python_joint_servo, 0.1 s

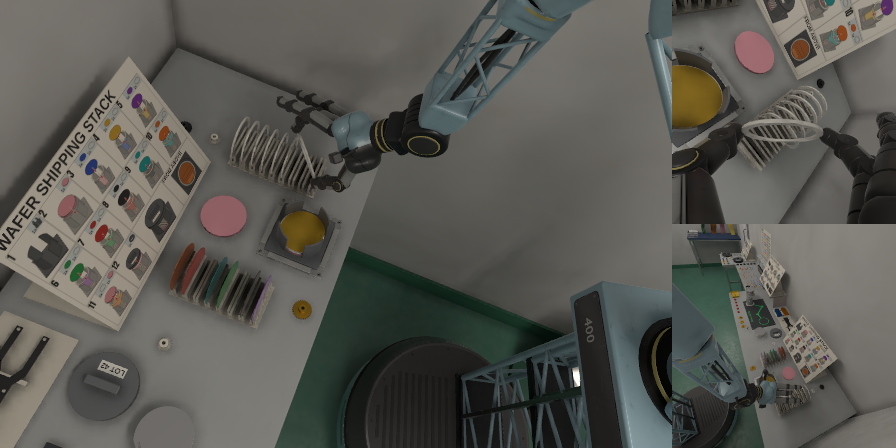R joints 48 51 0 122 -40 -36 40, 588 -425 160, 65 -15 -75, 49 -67 56, 95, tips 0 -62 176, 30 115 165, 0 56 178, -30 114 165. Torso joints 747. Camera 640 159 1008, -13 -45 -88, -98 -9 19
arm.servo_j([0.832, 0.890, 0.000, 2.122, -0.700, -0.625, 0.695])
arm.gripper.move(0.095)
arm.move_thumb(0.000, -0.062, 0.176)
arm.move_index(0.030, 0.115, 0.165)
arm.move_middle(0.000, 0.056, 0.178)
arm.move_ring(-0.030, 0.114, 0.165)
torso.move(0.747)

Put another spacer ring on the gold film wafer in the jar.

arm.servo_j([0.673, 0.877, -0.135, 2.163, -0.711, -0.669, 0.384])
arm.gripper.move(0.080)
arm.move_thumb(0.000, -0.060, 0.176)
arm.move_index(0.030, 0.114, 0.165)
arm.move_middle(0.000, 0.052, 0.178)
